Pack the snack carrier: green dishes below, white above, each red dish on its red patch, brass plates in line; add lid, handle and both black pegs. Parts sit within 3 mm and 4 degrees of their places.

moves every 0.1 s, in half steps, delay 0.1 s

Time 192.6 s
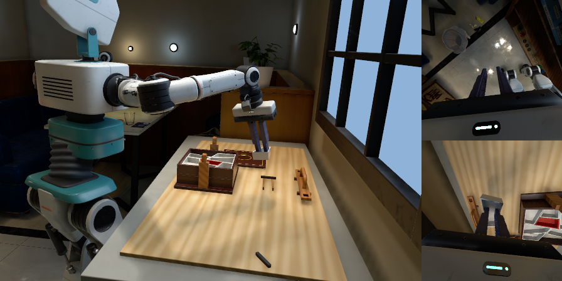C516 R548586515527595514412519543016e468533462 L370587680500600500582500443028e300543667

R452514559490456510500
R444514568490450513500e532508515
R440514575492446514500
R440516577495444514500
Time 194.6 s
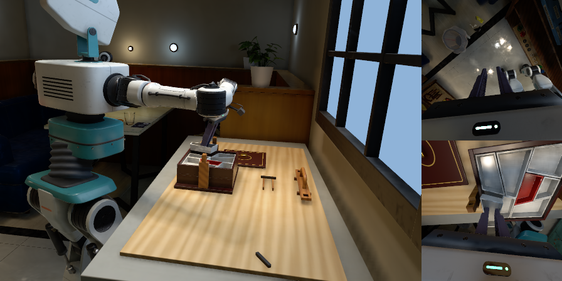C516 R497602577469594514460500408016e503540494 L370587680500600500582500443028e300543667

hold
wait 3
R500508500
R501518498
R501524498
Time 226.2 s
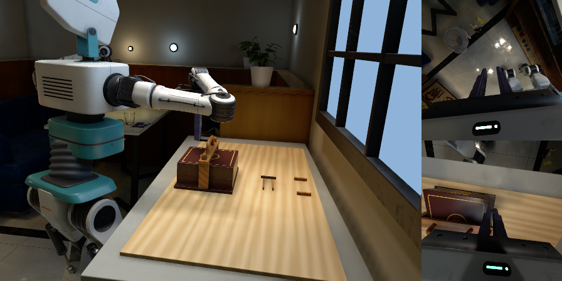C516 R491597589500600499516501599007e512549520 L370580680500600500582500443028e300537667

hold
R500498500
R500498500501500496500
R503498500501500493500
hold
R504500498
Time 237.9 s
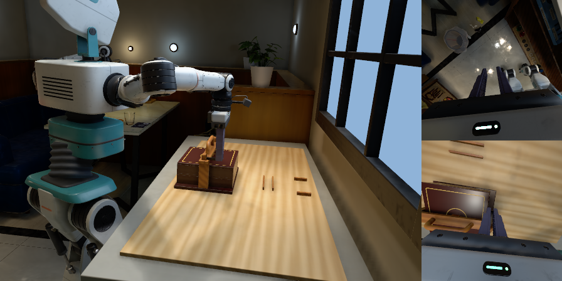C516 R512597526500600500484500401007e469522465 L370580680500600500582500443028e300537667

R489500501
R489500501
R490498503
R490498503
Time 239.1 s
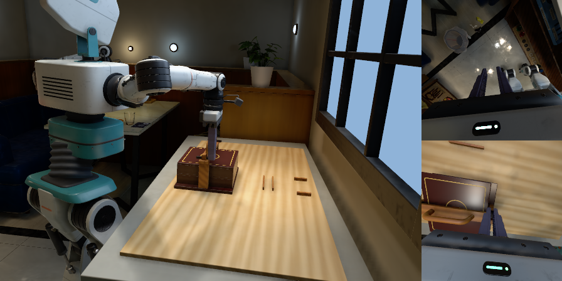C516 R505597527500600500484500401007e466521464 L370580680500600500582500443028e300537667

hold
hold
hold
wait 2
R500486500 L500500500500500500540
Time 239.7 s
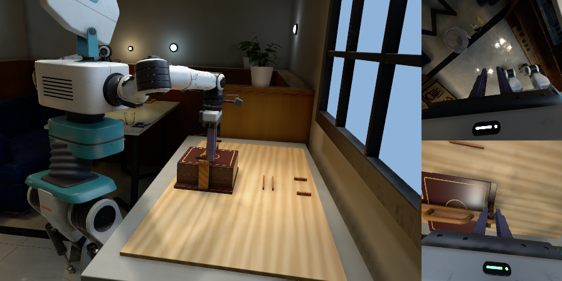C516 R505597527500600500484500401022e466521464 L370580680500600500582500443028e300537667

R500470500 L500500500500500500540
R500460500e497504498 L500500500500500500540
R500452497e495504496 L500500500500500500540
R501436483e486500495 L500500500500500500540
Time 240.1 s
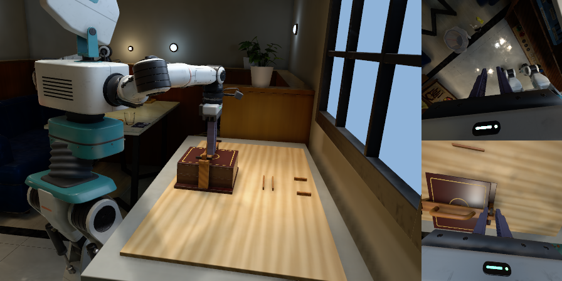C516 R505590527500600500484500401022e465521464 L370580680500600500582500443036e300537667

R502420468500498500540 L500500500500500500534
R501416460502500501540
R501420460500500503540
R501434466499500502540
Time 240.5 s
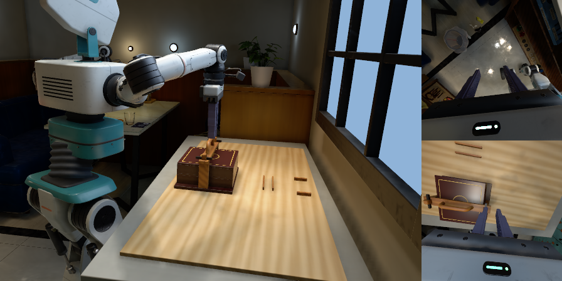C516 R505572520500600501484501401036e460520462 L370580680500600500582500443068e300537667

R502452474498500499533
R501470483
R500482490
R501492496499500502500
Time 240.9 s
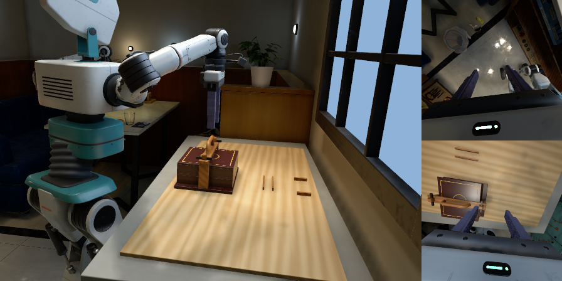C516 R505563515501600500484500401080e458519462 L370580680500600500582500443081e300537667

hold
hold
hold
hold
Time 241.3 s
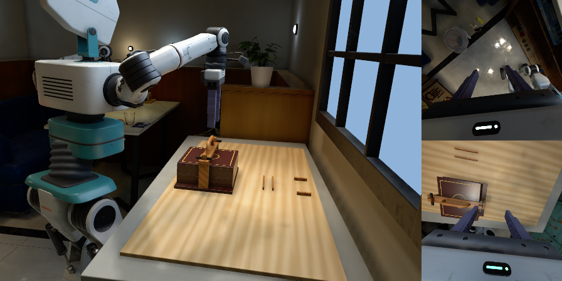C516 R506562515500600500484500401080e458518462 L370580680500600500582500443081e300537667

hold
hold
hold
hold
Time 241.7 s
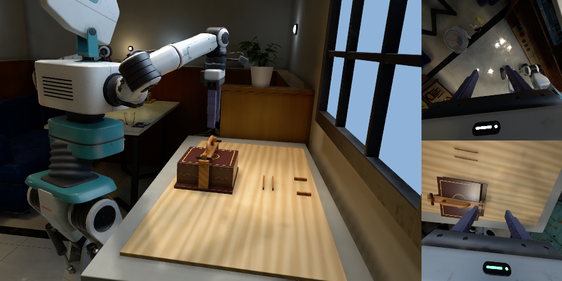C516 R506562515500600500484500401080e458518462 L370580680500600500582500443081e300537667

hold
hold
hold
hold
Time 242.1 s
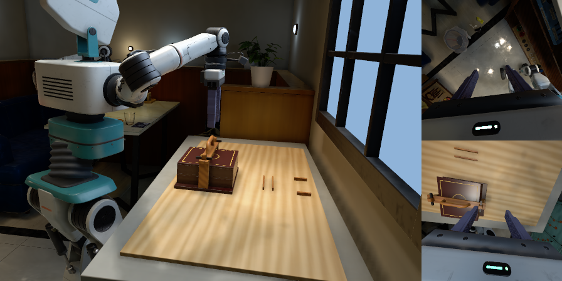C516 R506562515500600500484500401080e458518462 L370580680500600500582500443081e300537667

done
